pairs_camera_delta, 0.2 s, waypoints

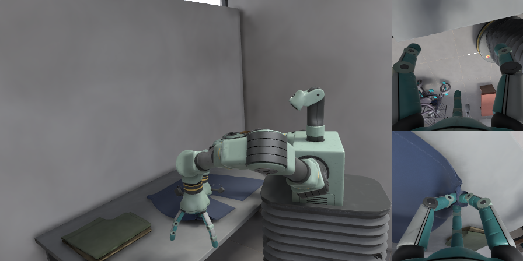R 19 370 1268, -3 99 14, -63 9 -77, 2, tips 0 -8 146, 6 6 145, -10 4 145. L 5 332 928, 9 97 24, 35 -25 90, 142, tips 0 82 147, 71 -41 147, -71 -41 147. Base. Camera 1492, -8 -97 -24

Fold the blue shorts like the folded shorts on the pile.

R: position x=+0 y=-28 z=+13 rotation rx=-4.2 ry=-0.8 rz=+4.9 grip=+40 thumb thumb_x=+0 thumb_y=+31 thumb_z=-24 index index_x=-34 index_y=-23 index_z=-37 middle middle_x=+36 middle_y=-19 middle_z=-36 | L: position x=+0 y=+0 z=+0 | base forward=+0 left=+0 turn_left=+0.0
